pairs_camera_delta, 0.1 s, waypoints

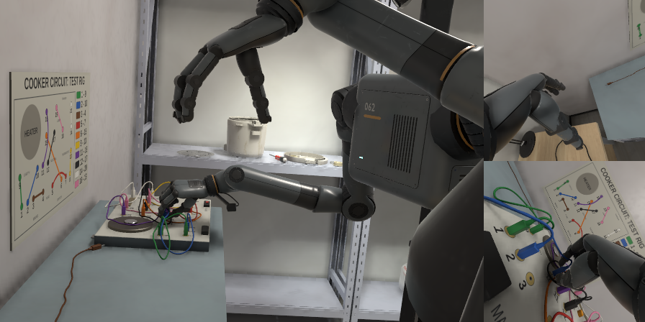R -218 148 1411, -67 68 30, -70 -43 -57, 7, tips 17 30 124, 25 63 125, 6 44 75, -13 40 67. L -24 -66 664, -8 98 17, 93 1 37, 96, tips 17 13 122, 29 -106 123, 6 -107 125, -18 -107 121. Base. Camera 468, 8 -98 -17

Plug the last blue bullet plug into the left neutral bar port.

R: position x=-2 y=+0 z=+1 rotation rx=+0.2 ry=-8.7 rz=-1.7 grip=+1 thumb thumb_x=+1 thumb_y=+0 thumb_z=+0 index index_x=+0 index_y=+0 index_z=+0 middle middle_x=+0 middle_y=+0 middle_z=+0 ring ring_x=+0 ring_y=+0 ring_z=+0 | L: position x=+0 y=+1 z=+0 | base forward=+0 left=+0 turn_left=+0.0
